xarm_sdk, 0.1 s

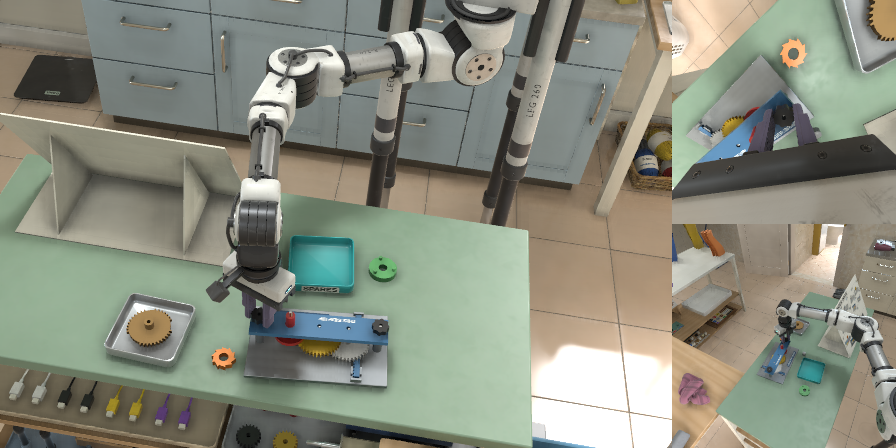R 791 -264 942, 0 -1 -100, -32 -95 1, 26. Base. Camera 1568 -23 2008, -69 -11 -72, -22 97 6
arm.set_servo_cartesian([791.4, -263.9, 942.0, 179.6, 0.1, -18.6])
arm.set_gripper_position(200)
base.move(0.0, 0.0, 0.0)

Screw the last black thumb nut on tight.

arm.set_servo_cartesian([790.9, -264.6, 942.1, 179.6, 0.1, -48.6])
arm.set_gripper_position(0)
